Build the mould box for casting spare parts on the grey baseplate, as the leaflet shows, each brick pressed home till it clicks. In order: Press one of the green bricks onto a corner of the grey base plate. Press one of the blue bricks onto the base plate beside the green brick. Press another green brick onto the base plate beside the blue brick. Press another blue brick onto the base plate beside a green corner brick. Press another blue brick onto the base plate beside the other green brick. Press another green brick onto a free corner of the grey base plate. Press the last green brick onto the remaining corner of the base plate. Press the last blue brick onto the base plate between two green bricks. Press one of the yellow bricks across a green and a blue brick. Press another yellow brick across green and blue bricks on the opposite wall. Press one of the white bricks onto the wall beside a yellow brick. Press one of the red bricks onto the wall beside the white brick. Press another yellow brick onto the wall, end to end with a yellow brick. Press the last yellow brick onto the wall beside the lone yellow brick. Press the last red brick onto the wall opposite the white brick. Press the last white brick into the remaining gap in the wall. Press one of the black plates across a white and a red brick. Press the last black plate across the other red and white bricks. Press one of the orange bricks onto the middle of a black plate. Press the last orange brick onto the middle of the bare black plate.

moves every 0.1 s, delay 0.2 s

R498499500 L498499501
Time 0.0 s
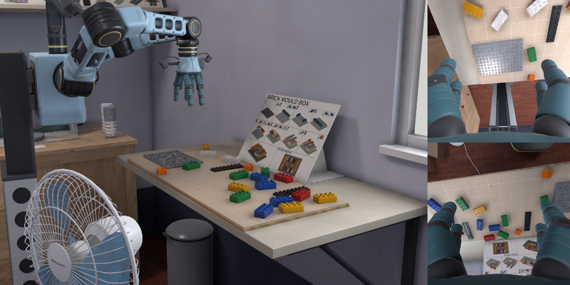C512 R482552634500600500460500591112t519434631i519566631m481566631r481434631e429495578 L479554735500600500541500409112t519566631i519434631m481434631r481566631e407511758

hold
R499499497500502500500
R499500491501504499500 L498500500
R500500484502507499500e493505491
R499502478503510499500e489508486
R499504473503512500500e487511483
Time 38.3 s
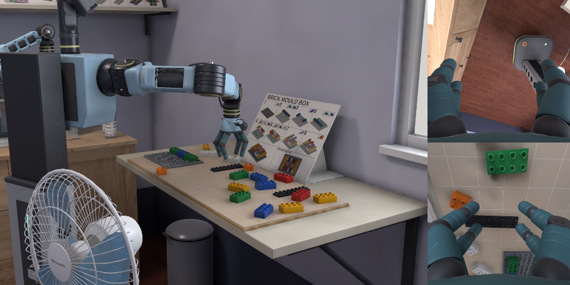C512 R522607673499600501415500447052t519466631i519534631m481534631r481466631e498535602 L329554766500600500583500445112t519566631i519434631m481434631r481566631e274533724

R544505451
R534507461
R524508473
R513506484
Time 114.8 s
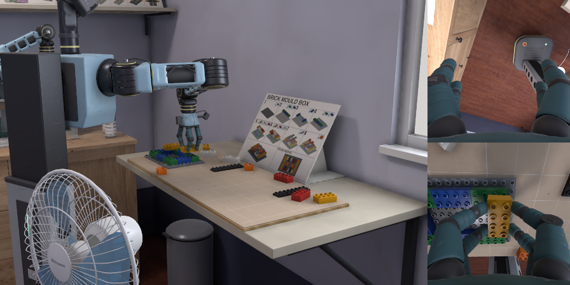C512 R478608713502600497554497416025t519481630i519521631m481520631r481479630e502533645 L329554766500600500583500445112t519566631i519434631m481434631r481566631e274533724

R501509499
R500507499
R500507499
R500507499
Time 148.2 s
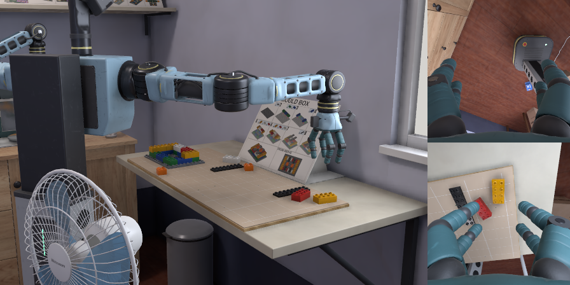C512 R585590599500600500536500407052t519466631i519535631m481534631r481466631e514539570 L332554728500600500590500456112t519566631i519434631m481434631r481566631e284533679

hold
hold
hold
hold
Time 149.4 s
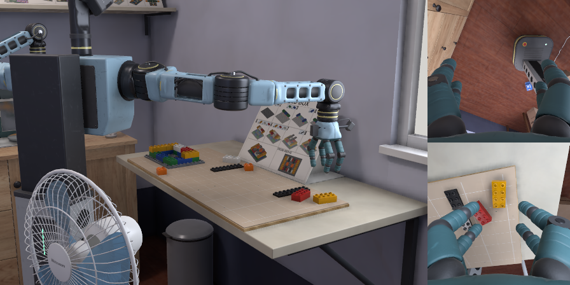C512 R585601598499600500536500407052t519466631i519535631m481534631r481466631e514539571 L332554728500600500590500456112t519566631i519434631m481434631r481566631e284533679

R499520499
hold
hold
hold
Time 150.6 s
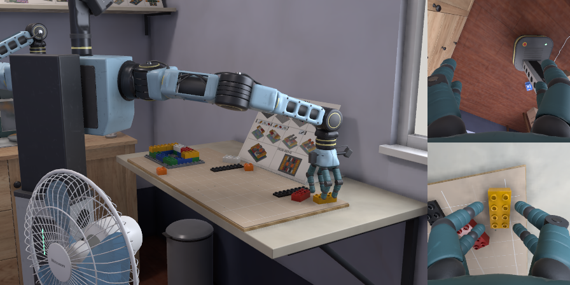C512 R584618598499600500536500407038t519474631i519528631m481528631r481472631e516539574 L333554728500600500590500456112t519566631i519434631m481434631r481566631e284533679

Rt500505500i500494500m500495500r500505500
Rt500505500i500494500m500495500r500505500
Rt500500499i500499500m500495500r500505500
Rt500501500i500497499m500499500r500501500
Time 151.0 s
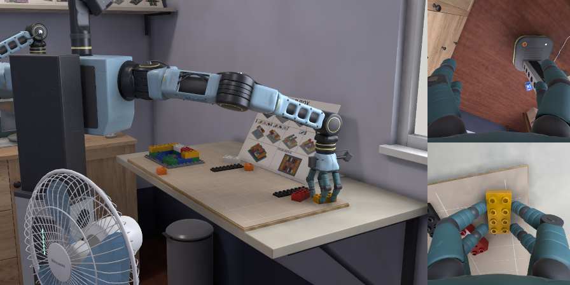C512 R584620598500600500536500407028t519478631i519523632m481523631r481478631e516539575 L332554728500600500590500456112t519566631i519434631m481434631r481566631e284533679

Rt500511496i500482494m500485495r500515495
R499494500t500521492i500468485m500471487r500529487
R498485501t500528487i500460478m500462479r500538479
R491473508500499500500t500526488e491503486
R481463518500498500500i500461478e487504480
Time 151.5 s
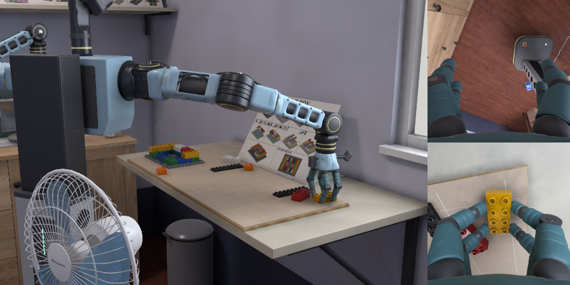C512 R584618598500600500536500407025t519480630i519521631m481521631r481480631e516539574 L333554728500600500590500456112t519566631i519434631m481434631r481566631e284533679

R469462530500498500500e486503479
R457468541499497500500e487503482
R449478549499497500500
R444487553500497500500
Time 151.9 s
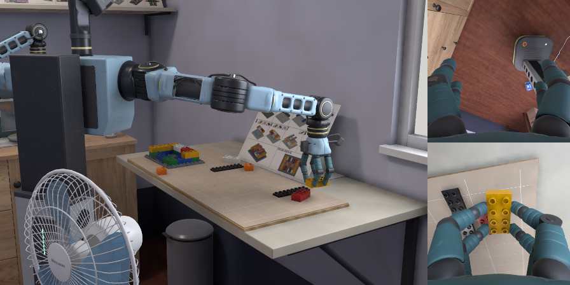C512 R575607607501600500538500408025t519480630i519521631m481521631r481480631e511540567 L333554727500600500590500456112t519566631i519434631m481434631r481566631e284533679

R442494554500497501500
R441497554e503499504
R440499554500497502500e508500511
R439499554
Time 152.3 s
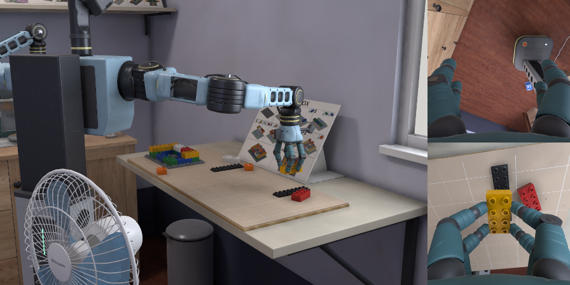C512 R557603626502600499541498409025t519480630i519521631m481521631r481480631e510540565 L332554728500600500590500456112t519566631i519434631m481434631r481566631e284533679

R439500553500497501500
R439500553501497501500
R438500552501497501500
R437500551501497501500
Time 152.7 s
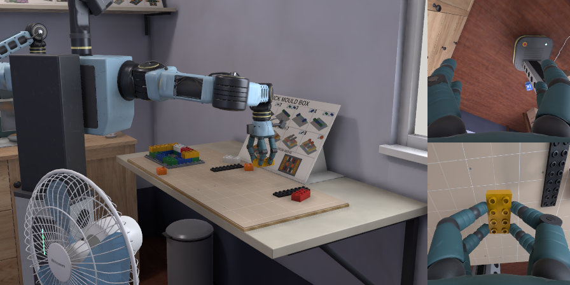C512 R537603645502600499544498410025t519480630i519521631m481521631r481480631e515539572 L332554728500600500590500456112t519566631i519434631m481434631r481566631e284533679

R437500551500497501500
R437500550500497501500
R437500550500497501500e515489563 Le501500500
R436500549501497501500e510489568
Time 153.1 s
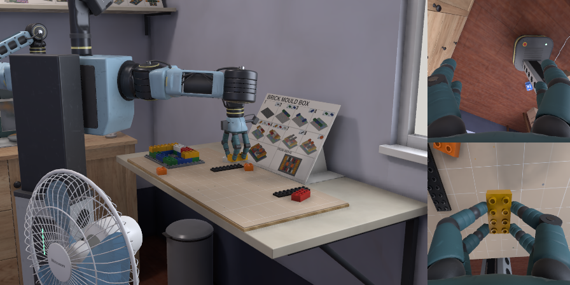C512 R516603663502600498547498412025t519480630i519521631m481521631r481480631e522536588 L332554728500600500590500456112t519566631i519434631m481434631r481566631e284533679

R436500548501497501500e504490572
R435500547500497501500e497491576
R435501547500497501500e490493577
R434501548e482494577
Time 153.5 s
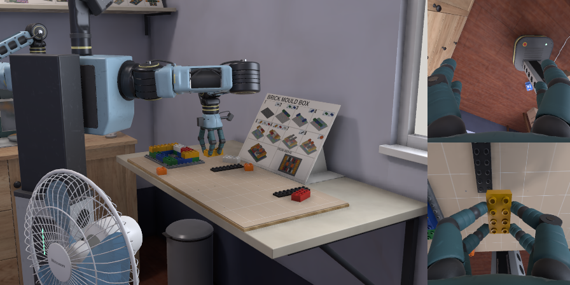C512 R495603680502600498550497414025t519480630i519521631m481521631r481480631e525532613 L332554728500600500590500456112t519566631i519434631m481434631r481566631e284533679

R436502546501497501500
R440503542
R449505535501498501500
R461507526501498501500
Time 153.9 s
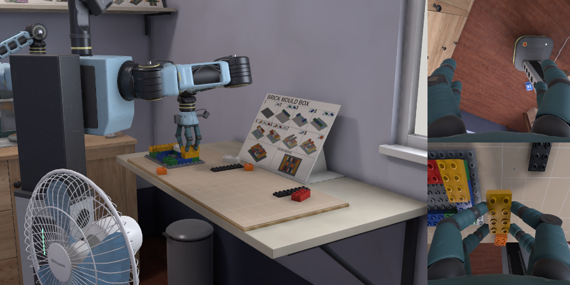C512 R473604696502600498553497415025t519480630i519521631m481521631r481480631e518531638 L332554728500600500590500456112t519566631i519434631m481434631r481566631e284533679

R475507516
hold
hold
R499501499
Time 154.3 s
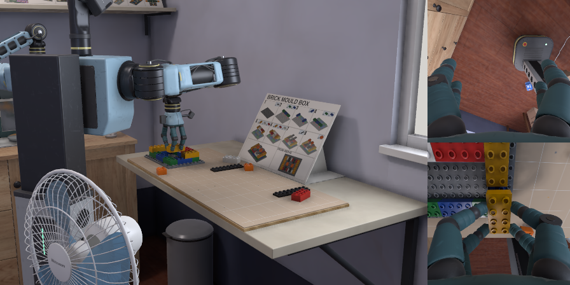C512 R463606704501600498554497416025t519480630i519521631m481521631r481480631e511532648 L332554728500600500590500456112t519566631i519434631m481434631r481566631e284533679

hold
hold
hold
hold
R501499498
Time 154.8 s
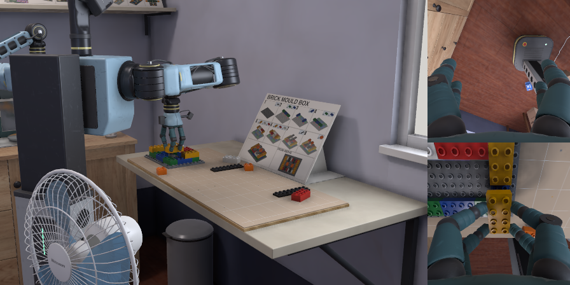C512 R463607704501600498554498416025t519480630i519521631m481521631r481480631e511533649 L332554728500600500590500456112t519566631i519434631m481434631r481566631e284533679

R502499497
Rt500524489i500461477
hold
hold
hold
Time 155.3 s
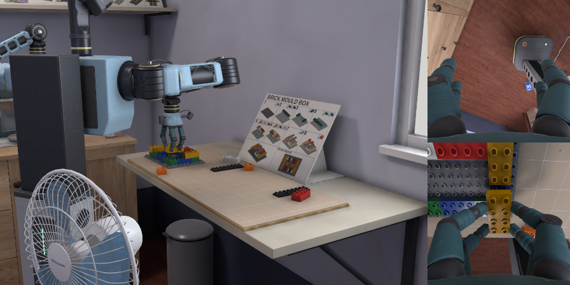C512 R463606703501600498554498416025t519480630i519521631m481521631r481480631e511533648 L332554728500600500590500456112t519566631i519434631m481434631r481566631e284533679

R501504499500501501500
R502508499500502501500
R502511499
R501512499
R501511499
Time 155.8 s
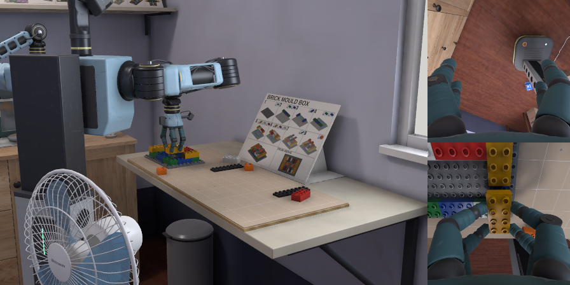C512 R463608703500600498553498415025t519480630i519521631m481521631r481480631e512534648 L332554728500600500590500456112t519566631i519434631m481434631r481566631e284533679

R502510500
R502508499
R501507499
R500507499
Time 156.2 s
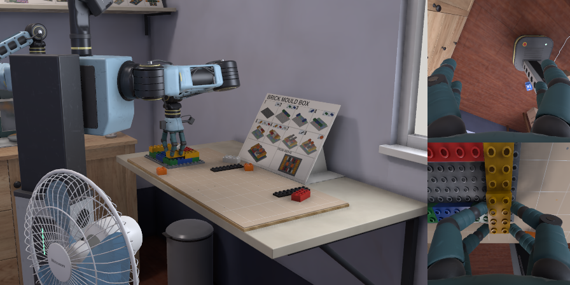C512 R464612704500600498553498415025t519480630i519521631m481521631r481480631e511536649 L332554728500600500590500456112t519566631i519434631m481434631r481566631e284533679

R500509499
R500512499
R500515499
R501515499
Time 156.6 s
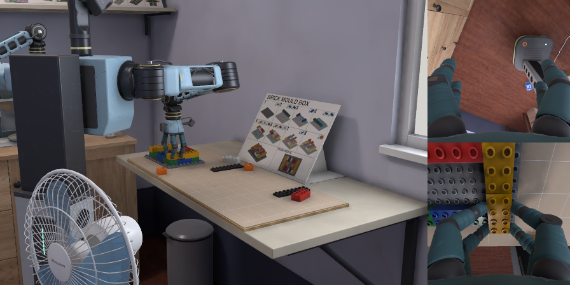C512 R464614704500600499553499415024t519480630i519521631m481521631r481480630e511536649 L332554727500600500590500456112t519566631i519434631m481434631r481566631e284533679

hold
hold
hold
R501506499t500519493i500469486m500471487r500528487
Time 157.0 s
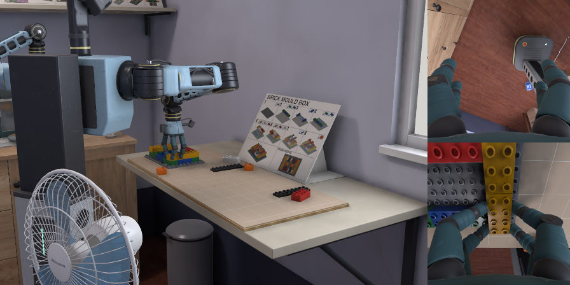C512 R464614704500600499553499415024t519481630i519521631m481521630r481481630e511537649 L332554727500600500590500456112t519566631i519434631m481434631r481566631e284533679

R501501499t500507498i500489497m500489497r500510497
R501500499t500499500i500501500m500501500r500499500
R501499498t500497500i500503500m500503500r500497500
R501490497t500495500i500504500m500504500r500495500
R505481494t500487501i500512500m500512500r500487500
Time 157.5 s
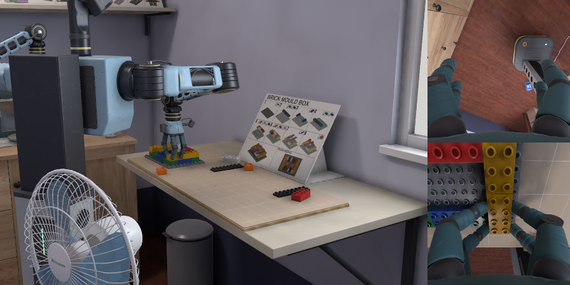C512 R464614704500600498553498415028t519479630i519523631m481524631r481479630e511537649 L332554728500600500590500456112t519566631i519434631m481434631r481566631e284533679

R521478482501498500500t500487501i500510500m500510500r500487500
R539483468500497500500t500491501r500491501e525488458
R554490456500495500500t500497500i500503500m500503500e530491441
R560495449500494500500e528497430
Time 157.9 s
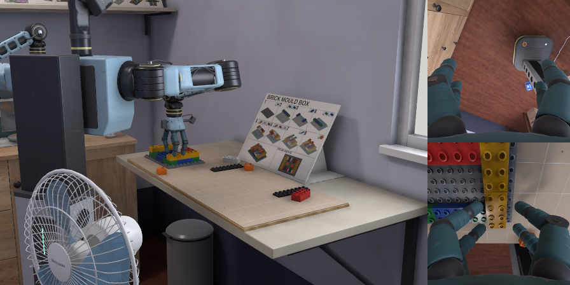C512 R468609701500600499554499416050t519467631i519533631m481533631r481468631e516533641 L332554728500600500590500456112t519566631i519434631m481434631r481566631e284533679

R563498446499494500500e523500424
R563499446499494500500
R563500445499494500500
R563501444499494500500
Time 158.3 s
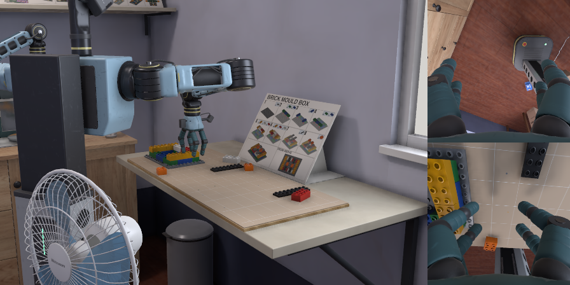C512 R488607684500600500559500419052t519466631i519534631m481534631r481466631e524533616 L332554728500600500590500456112t519566631i519434631m481434631r481566631e284533679

R562501443499494499500
R562500443499494499500
R562500443499494499500
R562500442499494499500e476510442
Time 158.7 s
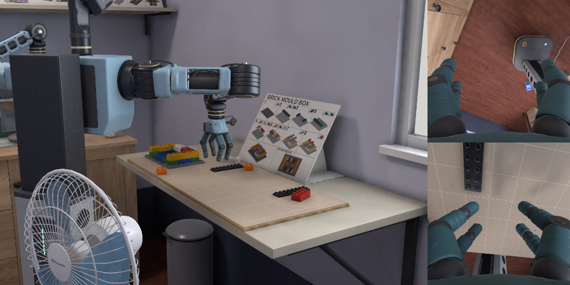C512 R509607665500600500565500424052t519466631i519534631m481534631r481466631e522536589 L332554728500600500590500456112t519566631i519434631m481434631r481566631e284533679

R561501441499494499500e475511450
R560501441500494500500e475511458
R559500440499494500500e477507465
R559500440499494500500e480507473
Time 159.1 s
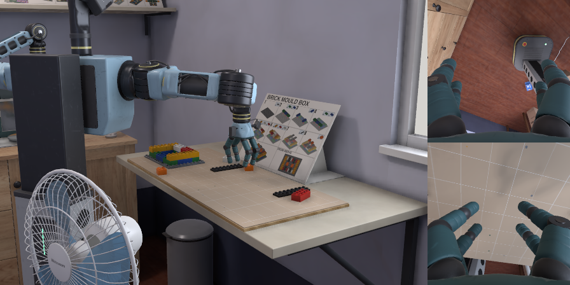C512 R530607646500600500570500429052t519466631i519534631m481534631r481466631e514539570 L332554728500600500590500456112t519566631i519434631m481434631r481566631e284533679

R559501439499494499500
R558502439499494499500
R555503441500495499500
R550504446500495499500e496502496
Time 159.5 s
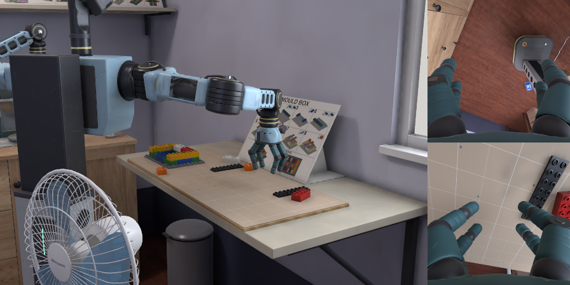C512 R551607626499600500575501434052t519466631i519534631m481534631r481466631e508541563 L332554728500600500590500456112t519566631i519434631m481434631r481566631e284533679

R539507457
R528509469499497498500
R516507482
hold
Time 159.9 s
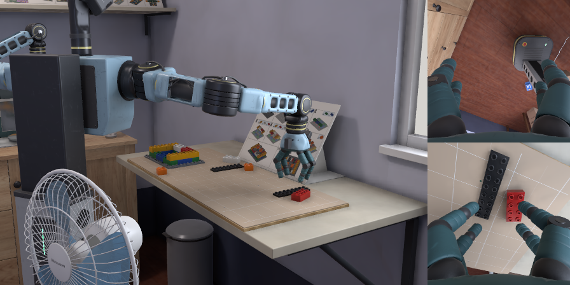C512 R567609609499600501578501438052t519466631i519534631m481534631r481466631e508541562 L333554727500600500590500456112t519566631i519434631m481434631r481566631e284533679

hold
hold
hold
hold
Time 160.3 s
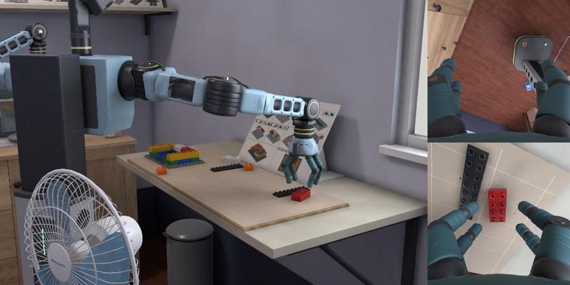C512 R570610606500600500579500439052t519466631i519534631m481534631r481466631e508541562 L332554728500600500590500456112t519566631i519434631m481434631r481566631e284533679

hold
R498499501
hold
hold
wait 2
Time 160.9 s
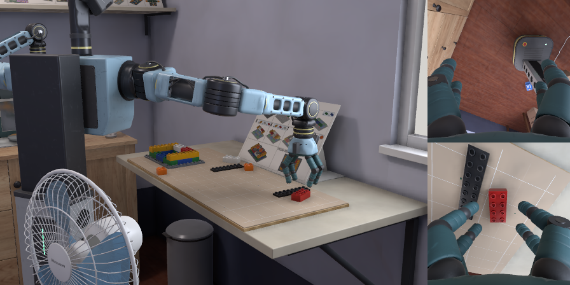C512 R569610606501600500579500439052t519466631i519534631m481534631r481466631e508541562 L332554728500600500590500456112t519566631i519434631m481434631r481566631e284533679

R499510499t500505500i500495500m500495500r500505500
R498519499500501500500
R498523499t500505500i500495500r500505500
R498521500t500505500i500495500m500495500r500506500
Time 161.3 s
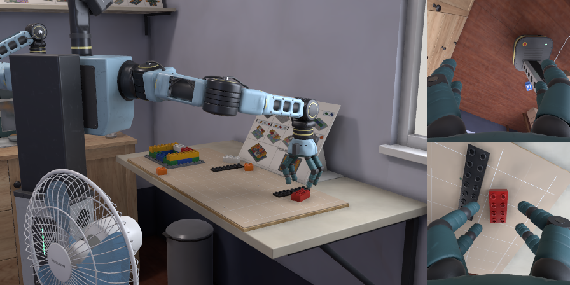C512 R569613606500600500579500439046t519469631i519532631m481532631r481468631e508541563 L332554728500600500590500456112t519566631i519434631m481434631r481566631e284533679

R499516500t500505500i500495500m500495500r500506500
R499511500t500505500i500495500r500506500
R499506499t500505500i500495500m500495500r500506500
Rt500505500i500494500m500495500r500506500
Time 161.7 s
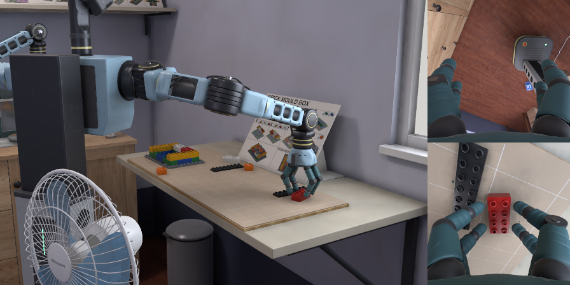C512 R569619606500600500579500438036t519474631i519526631m481527631r481474632e509541564 L333554728500600500590500456112t519566631i519434631m481434631r481566631e284533679

Rt500505500i500495500m500495500r500506500
Rt500502500i500499500m500495500r500503500
Rt500505498i500491497m500492498r500509497
Rt500515494i500475490m500477491r500524489
R499494500t500524490i500463481m500465482r500537480
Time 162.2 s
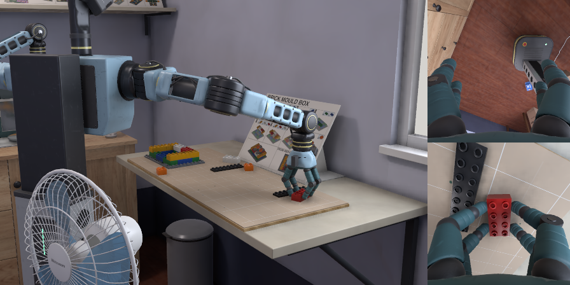C512 R569620606500600500579500438029t519478631i519523632m481523631r481478632e509541564 L332554728500600500590500456112t519566631i519434631m481434631r481566631e284533679

R498483501500498500500t500525488i500461478m500462479r500538477
R491471508500495500500t500524489r500537478e494502493
R478462520500490500500e492502491
R464462533500487500500e493501492
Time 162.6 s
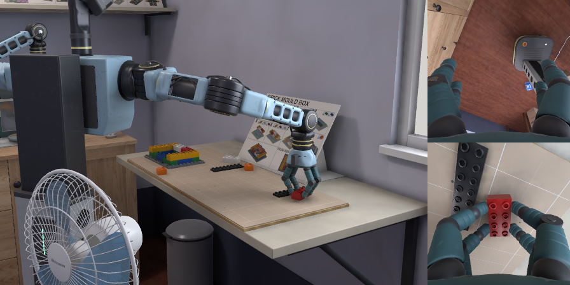C512 R568617606500600500579500439025t519481630i519522631m481522631r481481631e508541563 L333554728500600500590500456112t519566631i519434631m481434631r481566631e284533679

R453469545500485500500e498499498
R445480552500484501500e503498503
R441489557500484501500e509498510
R439496558500483501500e514497516
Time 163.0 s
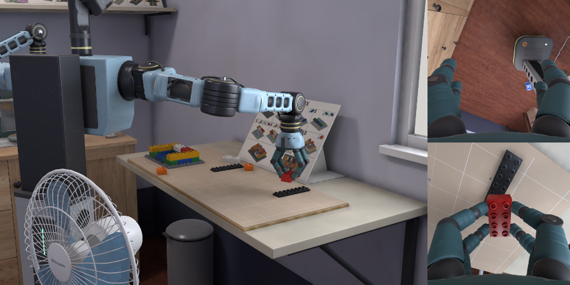C512 R556605618501600500588499452025t519481630i519522631m481522631r481481631e506541561 L332554727500600500590500456112t519566631i519434631m481434631r481566631e284533679

R439498558500483501500e519496524
R438499558500483501500e523494531
R438499558500483501500
R438500558501483501500
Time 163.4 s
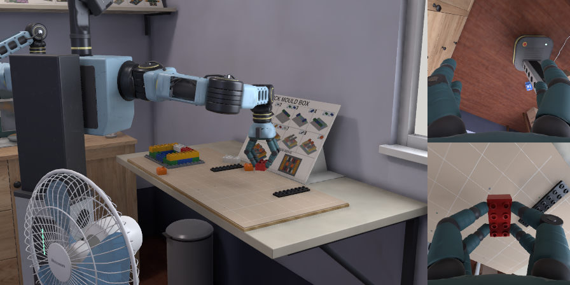C512 R536603638502600499595498470025t519481630i519522631m481522631r481481631e512540568 L332554728500600500590500456112t519566631i519434631m481434631r481566631e284533679

R438500558501483501500
R438500558501483501500
R438500557501483501500
R438500557501483501500e512487578 Le500500499
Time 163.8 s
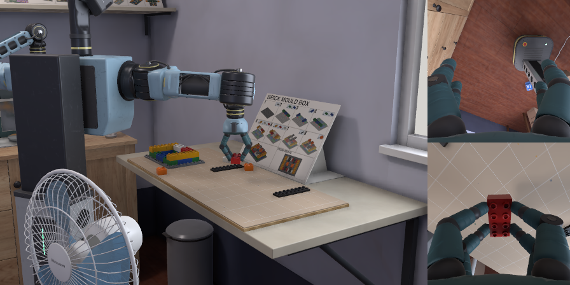C512 R516603658502600499599498490025t519481630i519522631m481522631r481481631e522536586 L332554728500600500590500456112t519566631i519434631m481434631r481566631e284533679

R438500557501483501500
R438499557501483501500
R438499558501484501500
R438499558501484501500
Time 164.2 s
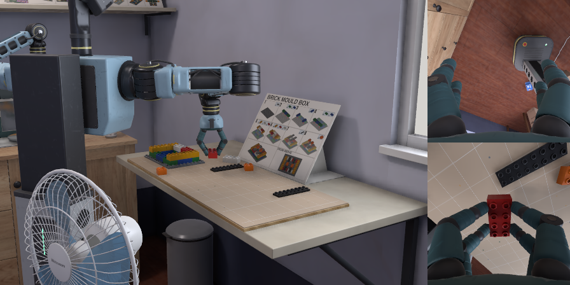C512 R495604678502600499599498510025t519481630i519522631m481522631r481481631e525532614 L332554728500600500590500456112t519566631i519434631m481434631r481566631e284533679

R438500558501483500500e471497577
R438500557501483500500e463499573
R438500557502483500500e456500568
R439501556502484501500
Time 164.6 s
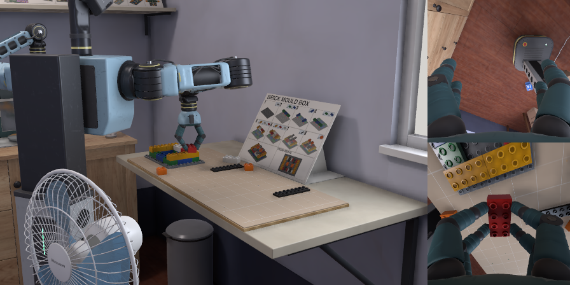C512 R475604699502600499596499529025t519481630i519522631m481522631r481481631e516531642 L332554728500600500590500456112t519566631i519434631m481434631r481566631e284533679

R442502553502484501500
R451505544501486501500
R463507533502489500500
R476507521502493500500
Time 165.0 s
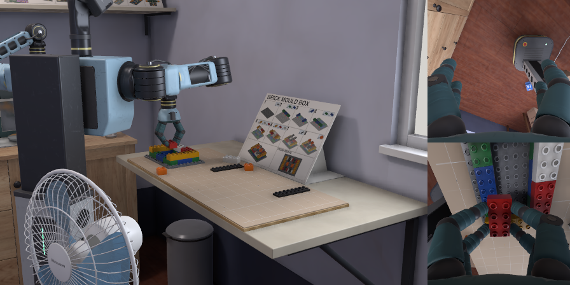C512 R455604718502600499588499547025t519481630i519522631m481522631r481481631e499533661 L332554728500600500590500456112t519566631i519434631m481434631r481566631e284534679

hold
R496502503t500522490r500536479
hold
hold
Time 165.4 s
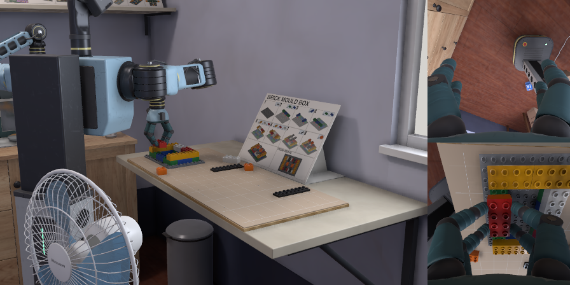C512 R447606726502600500584498554025t519481630i519522631m481522631r481481631e492535666 L332554728500600500590500456112t519566631i519434631m481434631r481566631e284534679

hold
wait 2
R501499498
hold
hold
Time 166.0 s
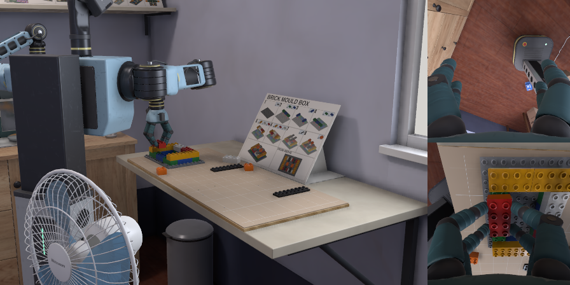C512 R447607726502600501584498554025t519481630i519522631m481522631r481481631e492535666 L332554728500600500590500456112t519566631i519434631m481434631r481566631e284534679

hold
R501503498500501500500
R501507498500502500500
R501511498
R501512499
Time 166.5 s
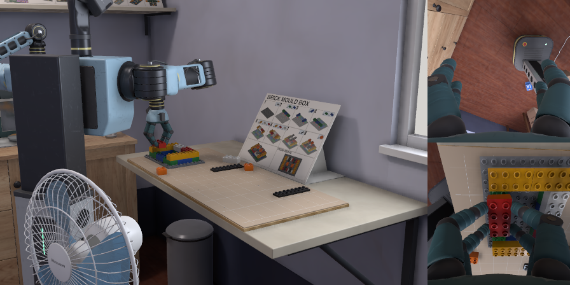C512 R447607725502600501585498553025t519481630i519522631m481522631r481481631e492536666 L332554728500600500590500456112t519566631i519434631m481434631r481566631e284534679

R500511499
R500509500
R499507499
R500506499
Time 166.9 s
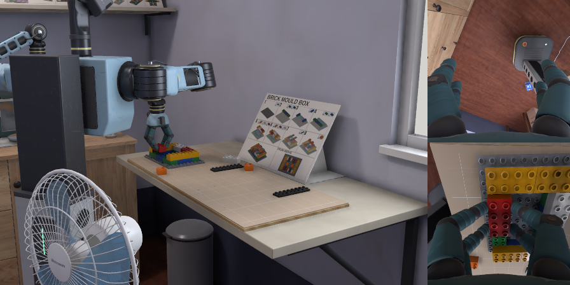C512 R447611726502600500585498552025t519481630i519522631m481522631r481481631e492538666 L332554728500600500590500456112t519566631i519434631m481434631r481566631e284534679

R500507499m500462478r500536480
R501509499
R501512499
R501515499
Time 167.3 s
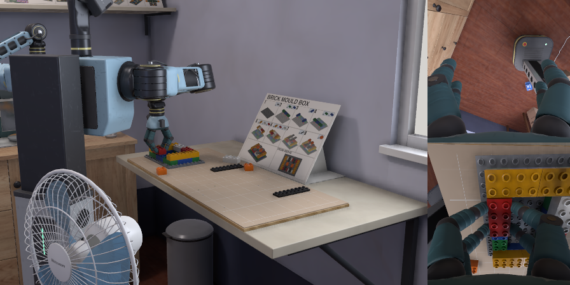C512 R447613726502600501585498552025t519480630i519521631m481522631r481481631e491539667 L332554728500600500590500456112t519566631i519434631m481434631r481566631e284534679

R501515499t500523489i500463479m500464480r500537478
hold
hold
R501512499
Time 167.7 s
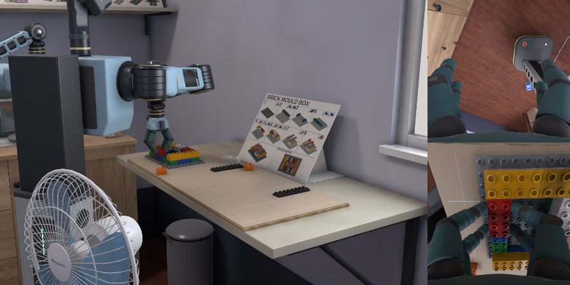C512 R447614726502600501585498552024t519481629i519522631m481522630r481481630e491540667 L332554727500600500590500456112t519566631i519434631m481434631r481566631e284534680

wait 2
R501506499t500512496i500479492m500480493r500520492
R501501499t500499500i500499500m500499500r500499500
R501500499t500498500i500502500m500502500r500498500
R501498499t500496500i500504500m500504500r500496500
